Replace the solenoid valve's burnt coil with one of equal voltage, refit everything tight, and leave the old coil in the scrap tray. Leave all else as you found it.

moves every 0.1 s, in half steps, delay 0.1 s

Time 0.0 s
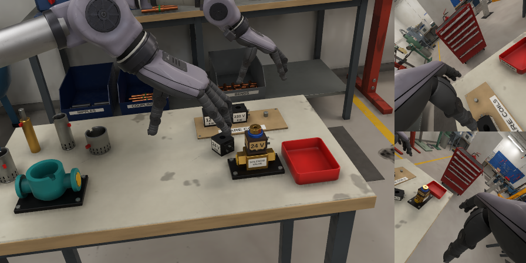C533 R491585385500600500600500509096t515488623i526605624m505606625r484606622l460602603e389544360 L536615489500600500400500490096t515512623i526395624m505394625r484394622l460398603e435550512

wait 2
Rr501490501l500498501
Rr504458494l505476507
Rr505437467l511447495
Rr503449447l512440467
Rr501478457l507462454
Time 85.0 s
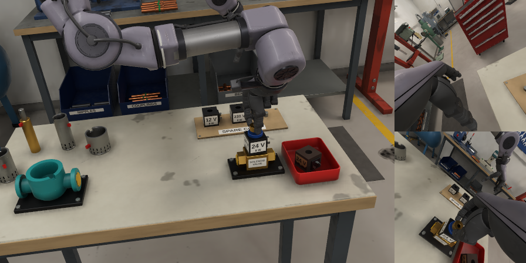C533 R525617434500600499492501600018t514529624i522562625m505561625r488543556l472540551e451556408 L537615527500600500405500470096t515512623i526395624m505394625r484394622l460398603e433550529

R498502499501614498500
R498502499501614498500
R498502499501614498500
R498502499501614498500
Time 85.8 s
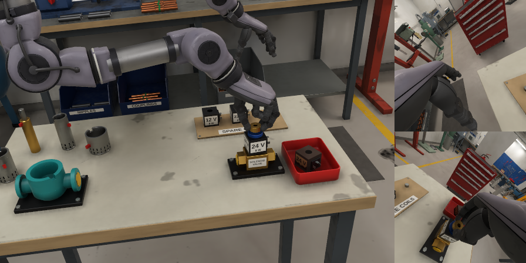C533 R525617434500600501600500501018t514530624i522563626m505562626r488543556l472540551e421567422 L537615527500600500405500470096t515512623i526395624m505394625r484394622l460398603e433550529

R496502501498616499500
R498502501498612501500
R498502501499618502500
R498502501499616502500
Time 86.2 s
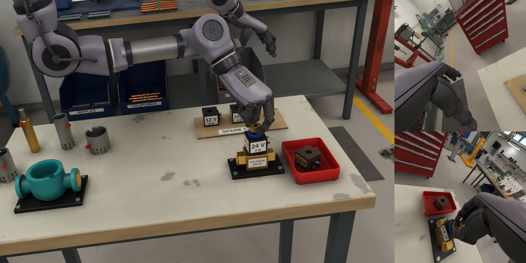C533 R525617434501600501569500428018t515530624i522563626m505561625r488543556l472540551e427566439 L537615527500600500405500470096t515512623i526395624m505394625r484394622l460398603e433550529

R498502501499614502500
R497500503499614502500
R497500503499614502500
R498500501499616502500
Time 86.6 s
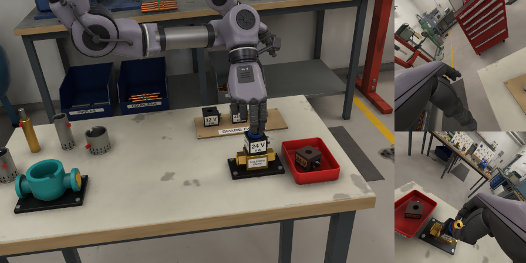C533 R525617434501600500494500400018t516530624i522563626m505561625r488543556l472540551e446560447 L537615527500600500405500470096t515512623i526395624m505394625r484394622l460398603e433550529

R498500501499600502500
R498500501501560502500
Rt501516495m500493497
hold
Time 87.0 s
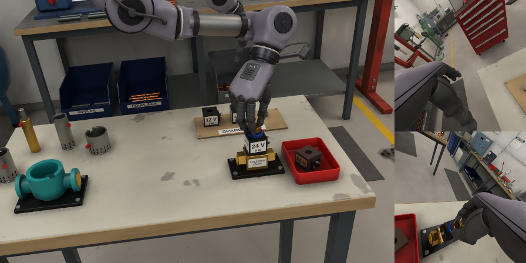C533 R525617434501600499434500425017t516530624i522563626m505561625r488543556l472540551e463550447 L537615527500600500405500470096t515512623i526395624m505394625r484394622l460398603e433550529

R498500501500500500500t501517495i499489496
hold
hold
R499500502500500500500
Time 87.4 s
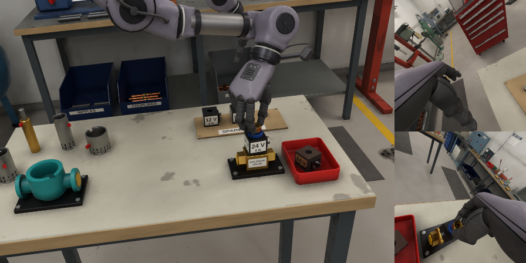C533 R525617434501600499432500427017t516529624i522563625m505561625r488543556l472540551e464550447 L537615527500600500405500470096t515512623i526395624m505394625r484394622l460398603e433550529

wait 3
R498500501t501513496i499492498m500495498
R498500501502496501500t500504499i500497499m500498499
Rt500499500i500501500m500501500
R497500503500490500500
R499500504500452500500i500501500m500501500
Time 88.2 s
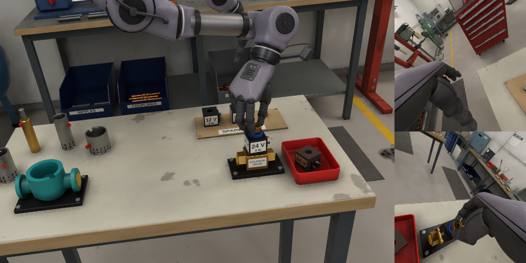C533 R525617434501600500433501426020t516528625i522564626m505561625r488543556l472540551e464550447 L537615527500600500405500470096t515512623i526395624m505394625r484394622l460398603e433550529

R499502502500412500500t500499500i500501500m500501500
R500502500498390499500t500497500i500502500m500503500
R500500500498386499500t500494500i501505499m500509500r500499503l500499502
R500498500498384499500t499494500i501507499m500511500r500497506l500499504
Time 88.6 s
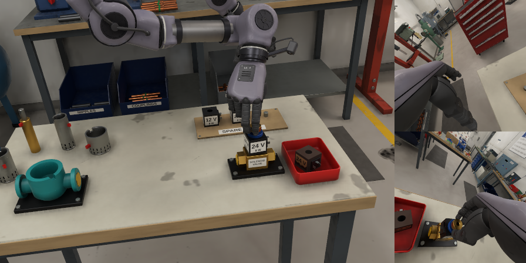C533 R525618434500600501478501402023t516527625i522567626m505563625r488543556l472540551e450558447 L536615527500600500405500470096t515512623i526395624m505394625r484394622l460398603e433550529

R498500499498386499500t499496500i500505500m500507500r500497506l500499504
R499500498499384498500i500502500m500502500r500498506l500499505
R501498498501386498500r500500505l500499504
R501498498501384498500l500499504
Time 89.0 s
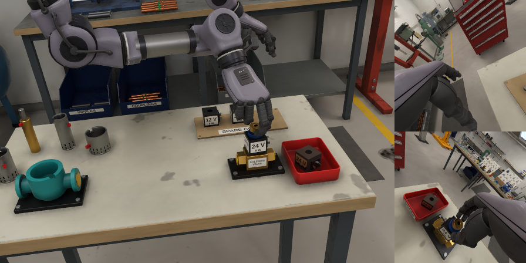C533 R525618435499600500556500417037t515521625i523573625m505573625r489540562l473539555e430565442 L536615527500600500405500470096t515512623i526395624m505394625r484394622l460398603e433550529

R501498498501386498500r500500502
R501498498501386498500
R502498499501386498500
R502498499501386498500
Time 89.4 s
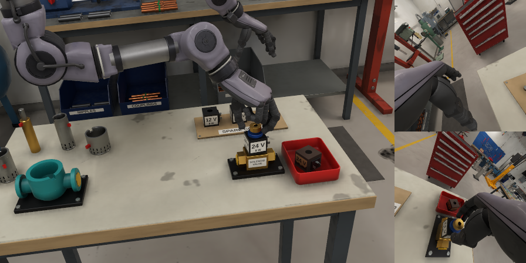C533 R524618434499600499599501485037t515521625i523572625m505572625r489540566l473538559e420567426 L536615527500600500405500470096t515512623i526395624m505394625r484394622l460398603e433550529

R500498500502384501500
R500498500502384501500
R502498499502386501500
R502498499502386501500
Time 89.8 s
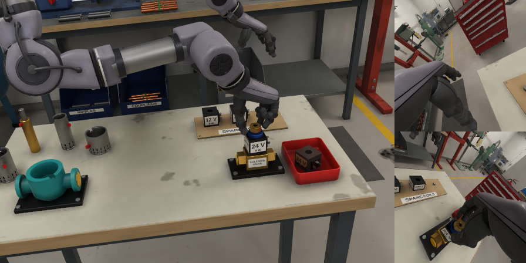C533 R524618434500600498578501562037t515521625i523572625m505572625r489540566l473538559e427563407 L537615527500600500405500470096t515512623i526395624m505394625r484394622l460398603e433550529

R502496499502386501500
R502496499501386502500
R502496499501388502500
R502496501501384502500
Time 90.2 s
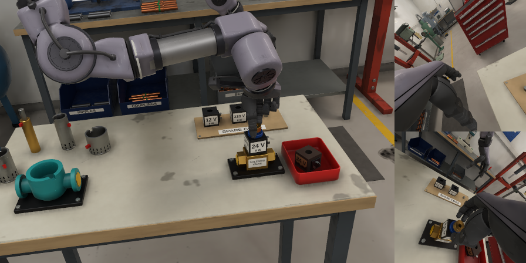C533 R524618434501600498509502600037t515521625i523572625m505572625r489540566l473538559e446557405 L537615527500600500405500470096t515512623i526395624m505394625r484394622l460398603e433550529

R501496502501390502500
R501496504501430502500t500501500
R499498502499472504500
hold
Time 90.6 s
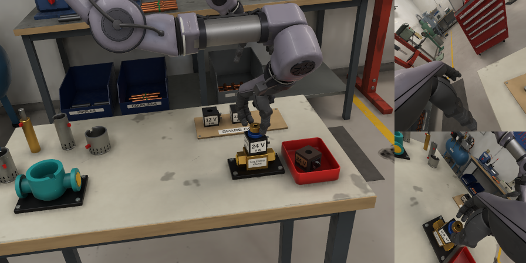C533 R525617435501600501443500582037t515521625i523572625m505572625r489540566l473538559e464551418 L537615527500600500405500470096t515512623i526395624m505394625r484394622l460398603e433550529

hold
hold
hold
R500498500500502500500t500504500i500497500m500497500
Rt500507500i499494500m500493500
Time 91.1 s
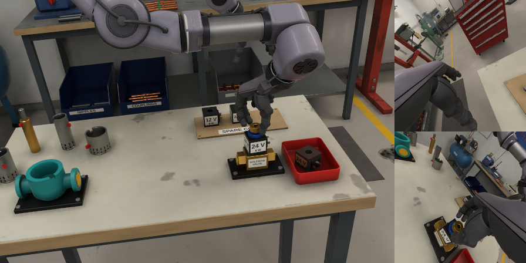C533 R525618434500600500440500580036t515522625i523572625m505572625r489540566l473538559e465550420 L537615527500600500405500470096t515512623i526395624m505394625r484394622l460398603e433550529

R501500498500502500500t500505500i499491500m500490500
R501502498500502500500t500500499i500496500m500495500
R500500500t500499500i500496500m500495500
R499500502500506500500t500503500i500499500m500499500
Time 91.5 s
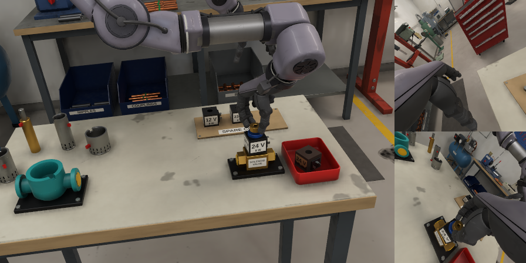C533 R525617434500600500442500581023t515526625i522565625m505563625r489540566l473538559e465550419 L537615527500600500405500470096t515512623i526395624m505394625r484394622l460398603e433550529

R500500500500520500500t501510498i500497499m500497498r500500498l500500499
R500500500500538500500t501517496i500494498m500494497r500500497l500500497
R498502499501568498500t502518495i499493498m500493497r500500497
R498502501501594498500m500492497r500500497
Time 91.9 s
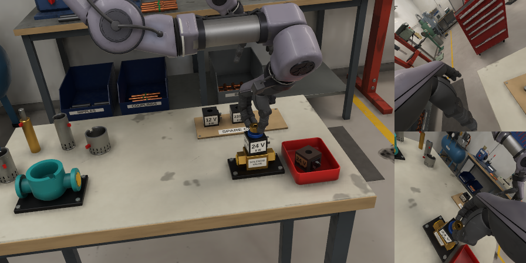C533 R525617434500600499454501589019t514528624i522563625m505562625r489540564l473538558e462552416 L537615527500600500405500470096t515512623i526395624m505394625r484394622l460398603e433550529

R498500501502606499500r500500497l500500498
R498500501502608501500r500500497l500500498
R498500501502610499500r500500497l500500498
R498502501501608498500r500501497l500501498
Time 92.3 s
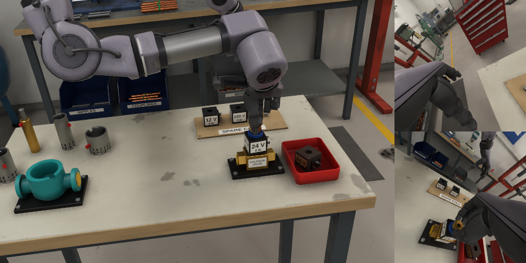C533 R525617434500600499524501597018t514529624i522562625m505562625r489540561l473538555e443558404 L537615527500600500405500470096t515512623i526395624m505394625r484394622l460398603e433550529

R498502501501612498500
R498502501501610498500i499493498r500501498l500501498
R498500501501610498500
R498502501498610499500
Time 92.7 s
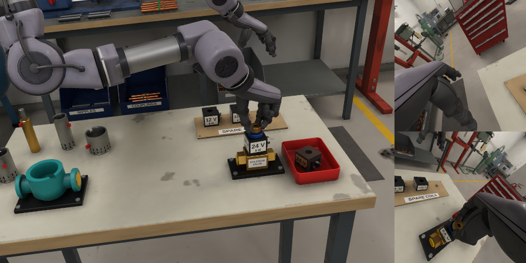C533 R525617434500600500586500552018t514530624i522563625m505562625r488541557l473539553e426564409 L537615527500600500405500470096t515512623i526395624m505394625r484394622l460398603e433550529

R498502501498610499500r500501499l500501499
R498502501498610499500
R498502501498612499500
R498502501498610501500
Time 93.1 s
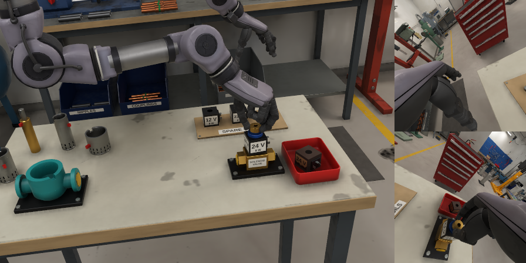C533 R525617434500600501597500476018t515530624i522563625m505563625r488542556l472540552e421567428 L537615527500600500405500470096t515512623i526395624m505394625r484394622l460398603e433550529

R498502501498610501500
R498502501498612501500
R498502501498612501500
R498502501499608502500
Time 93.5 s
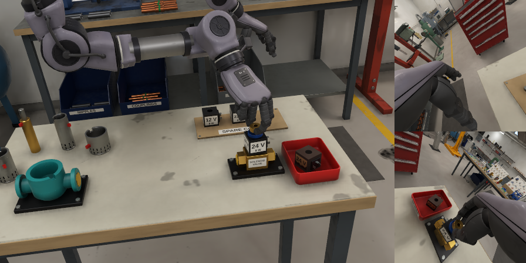C533 R525618434501600501551500414018t515530624i522563625m505563625r488542556l472540551e431565442 L537615527500600500405500470096t515512623i526395624m505394625r484394622l460398603e433550529

R498500501499610502500
R498500499499612502500
R498502499499610502500
R498500501501600502500
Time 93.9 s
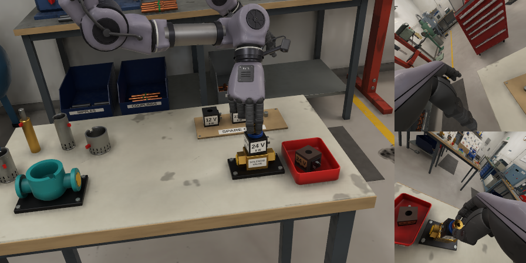C533 R525618434501600500474500403018t515530624i522563625m505562625r488542556l472540551e451557447 L537615527500600500405500470096t515512623i526395624m505394625r484394622l460398603e433550529

R498500501501566502500
hold
Rt501510497i500494498m500494498r500501500l500501499
Rt501512497i499493498
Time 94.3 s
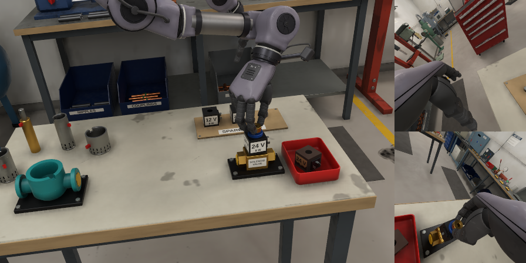C533 R525618434500600500432500427018t516530624i522563625m505562625r488542556l472540551e464549447 L537615527500600500405500470096t515512623i526395624m505394625r484394622l460398603e433550529

R499500502500500500500t500514496m500493497
hold
hold
hold
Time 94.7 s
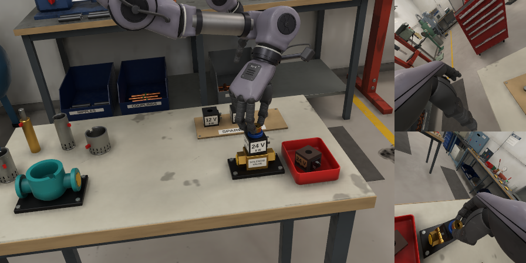C533 R525618434500600500431500427018t516529624i522563625m505561625r488543556l472541551e465549447 L537615527500600500405500470096t515512623i526395624m505394625r484394622l460398603e433550529

R498500501t500512497m500494498
R498500501500496500500t500505499i500497499m500498499
Rt500499500i500501500m500501500
R498502501500496500500
Ri500501500m500501500
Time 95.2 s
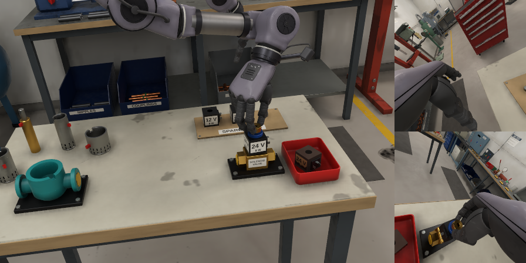C533 R525618434500600500432500426021t516528624i522564625m505562625r488543556l472541551e464549447 L537615527500600500405500470096t515512623i526395624m505394625r484394622l460398603e433550529

R500500500501490498500t500499500i500501500m500501500
R502500501501452498500t500498500i500502500m500503500
R500500500500412500500t500494500i501506500m500507500r500499502l500499502
R498502501500390500500i501506500m500508500r500499505l500499504
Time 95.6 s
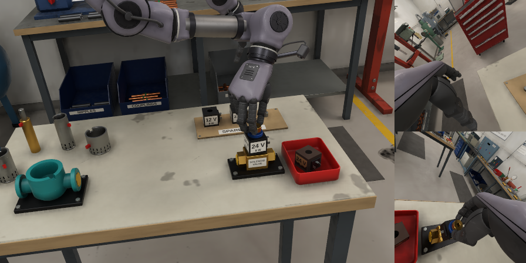C533 R525618434500600500450500413025t516526624i522566625m505565625r488543556l472541551e461552447 L537615527500600500405500470096t515512623i526395624m505394625r484394622l460398603e433550529

R500500500498384499500r500499505l500499504
R500500500498382499500r500499505l500499505
R500500500499384498500r500499505l500499504
R498498499499384498500r500498504l500499504
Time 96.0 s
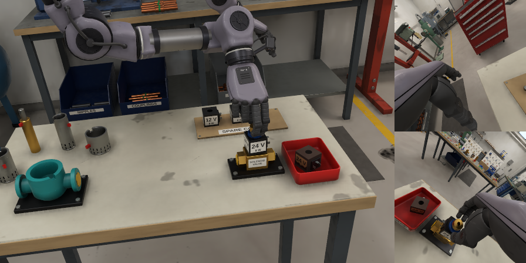C533 R525618435499600500529501404036t516521624i523572625m505572625r488541562l473539556e440562446 L537615527500600500405500470096t515512623i526395624m505394625r484394622l460398603e433550529

R499498498499384498500t499500500l500499502
R501498498501386498500
R502498499501386498500r500500501l500499501
R502496499501388498500
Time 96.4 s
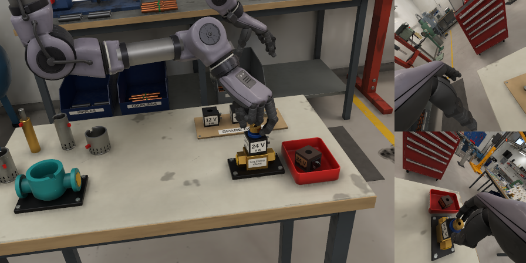C533 R525618434499600500590501456036t515521624i523572625m505572625r489540566l473538559e423567435 L536615527500600500405500470096t515512623i526395624m505394625r484394622l460398603e433550529

R500496500501386498500
R501496498501384498500
R502496499502384499500
R502496501502386499500
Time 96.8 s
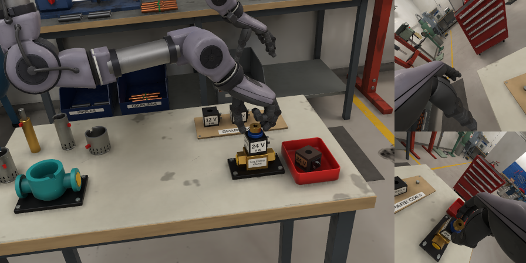C533 R524618434500600499594501535036t515521624i523572625m505572625r489540566l473537560e422566416 L536615527500600500405500470096t515512623i526395624m505394625r484394622l460398603e433550529

R502496501502386501500
R502498501502388501500
R504496499502386501500
R502496499502386501500
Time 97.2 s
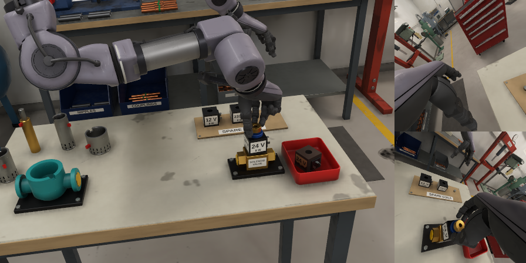C533 R524618434500600499538501592036t515521624i523572625m505572625r489540566l473537560e436560403 L537615527500600500405500470096t515512623i526395624m505394625r484394622l460398603e433550529

R502496501502386501500
R502498501502384501500
R502498501499392502500
R501496502499432502500
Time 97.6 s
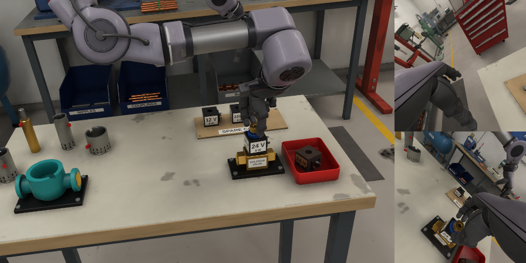C533 R525618434501600500459500591036t515521624i523572625m505572625r489540566l473537560e457554412 L537615527500600500405500470096t515512623i526395624m505394625r484394622l460398603e433550529

R499496504499472502500
hold
hold
hold
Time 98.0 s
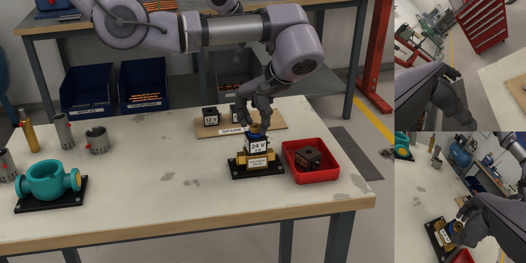C533 R525618434500600500441500581036t515521624i523572625m505572625r489540566l473537560e465550419 L536615527500600500405500470096t515512623i526395624m505394625r484394622l460398603e433550529

hold
Rt500504500i500497500m500497500
R502500499500502500500t500507500i499494500m500494500
Rt500510500i499491500m500491500
R501500498500502500500t501503500i500499500m500499500
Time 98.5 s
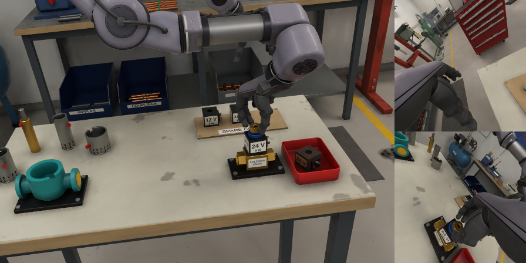C533 R525618434500600500442500581027t515526624i522567625m505568625r489540566l473537560e465550419 L537615527500600500405500470096t515512623i526395624m505394625r484394622l460398603e433550529

Rt501507498i500498499m500498499r500500498l500500498
R499502502500504500500t501512496i500496498m500497498r500500497
R499500502500518500500t501515496i500494499m500494498r500500497l500500497
R499500502500538500500t501514496i500495499r500500497
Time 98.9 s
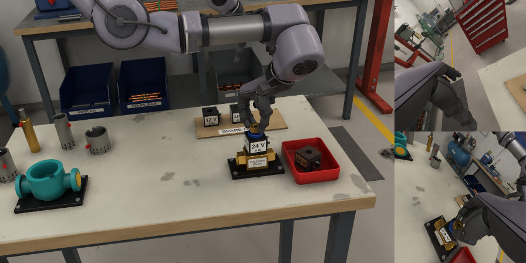C533 R525618434500600499444501583019t515530624i522564624m505564624r489540564l473537558e465550419 L537615527500600500405500470096t515512623i526395624m505394625r484394622l460398603e433550529

R499500502501568498500t502515496i500494499m500494499r500500497l500500498
R499502502501596498500t502516495m500493498r500500497l500500498
R498500501502606499500i499493499r500500497l500500498
R499500502502608499500i499493498r500501497l500500498
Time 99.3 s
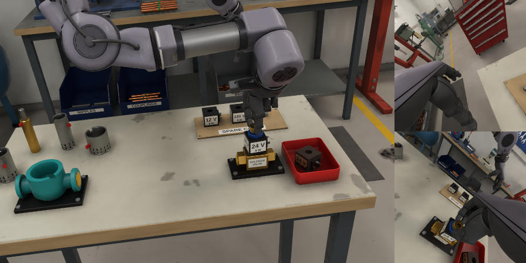C533 R525618434500600499495501600018t515531624i522563625m505564624r489540560l473537555e453555409 L536615527500600500405500470096t515512623i526395624m505394625r484394622l460398603e433550529

R499502502502608499500r500501497l500501498
R499502502501610498500
R499502502501610498500
R499502502501612498500t503516495r500501499l500501498
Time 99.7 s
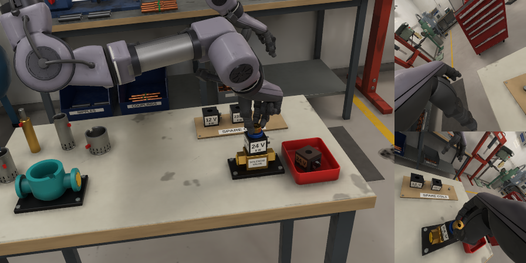C533 R525618434500600500566500575018t514531624i522563625m505564625r488541557l473538553e433561403 L537615527500600500405500470096t515512623i526395624m505394625r484394622l460398603e433550529

R500502500501610498500
R500502500498608499500
R500502500498610501500
R499502502498612501500t503515496r500501499l500501499
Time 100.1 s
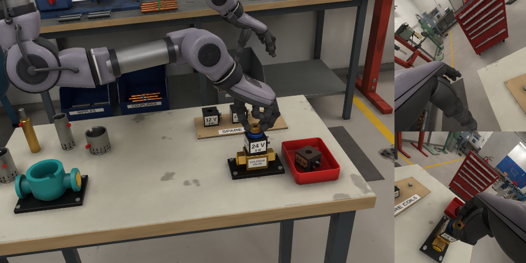C533 R525618434500600501600500506018t515531624i522563625m505564625r488542556l472539551e421566418 L537615527500600500405500470096t515512623i526395624m505394625r484394622l460398603e433550529

R499502502498612499500
R500502500498610501500
R500502500498610501500
R500502500498610501500
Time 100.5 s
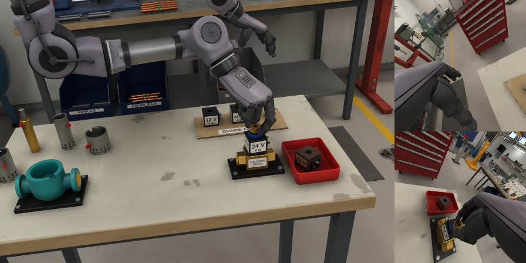C533 R525618434501600502574501433018t516531624i522563625m505564625r488543555l472540550e424567436 L537615527500600500405500470096t515512623i526395624m505394625r484394622l460398603e433550529

R498502499497610503500
R498502499499610504500
R498502499499610504500
R498502499499608502500
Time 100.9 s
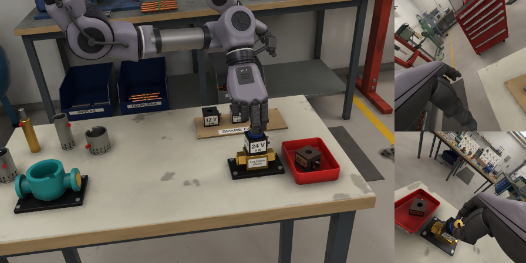C533 R525618434501600501504501400018t516531624i522563625m505564624r488543555l472540550e441562446 L537615527500600500405500470096t515512623i526395624m505394625r484394622l460398603e433550529

R498500499499610502500
R498500501499602502500
R498500501499566502500t500515495
hold
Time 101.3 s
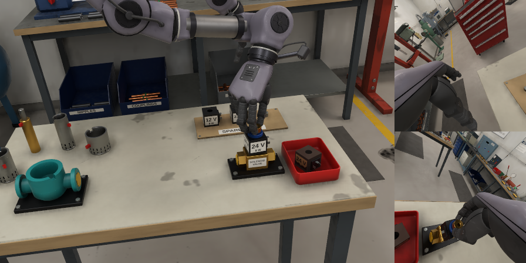C533 R526618434501600499435500424018t516531624i522564625m505564624r488543555l472540550e461552447 L537615527500600500405500470096t515512623i526395624m505394625r484394622l460398603e433550529

hold
hold
R498500501500500500500
hold
hold
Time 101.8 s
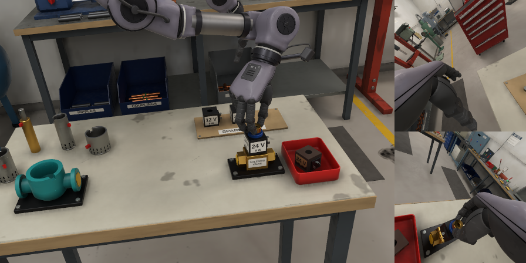C533 R526618434501600499432500427018t516531624i522563625m505563625r488543555l472540550e464549447 L537615527500600500405500470096t515512623i526395624m505394625r484394622l460398603e433550529

hold
Rt500513496i500493498m500494498
R498502501501496502500t500505498i500497499m500497499
Rt500499500i500501500m500501500
R498500501500496500500
Ri500501500m500501500
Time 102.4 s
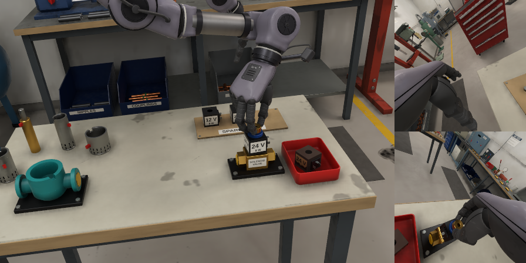C533 R525618434500600500432500426020t516529624i522564625m505564625r488543555l472540550e465549447 L537615527500600500405500470096t515512623i526395624m505394625r484394622l460398603e433550529

R498502501500490500500t499500500i500501500m500501500
R500502500500452500500t500498500i500502500m500503500
R500502500500412500500t499494500i501507500m500506500r500499502l500499502
R496502501500390500500t499493500m500506500r500498506l500499504
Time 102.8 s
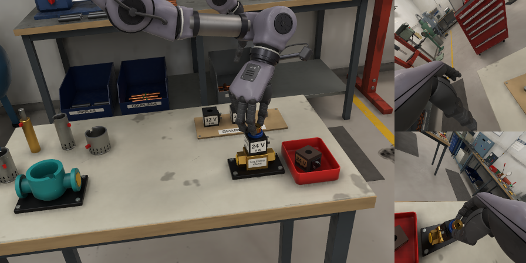C533 R526618434500600500443500418023t516528624i522566625m505566625r488543555l472540550e461552448 L537615527500600500405500470096t515512623i526395624m505394625r484394622l460398603e433550529

R498500499499386498500i500504500r500497507l500499505
R500498500499386498500t500498500r500498506l500499505
R500498500499384498500r500499505l500499504
R500498500499382498500r500500503l500499504
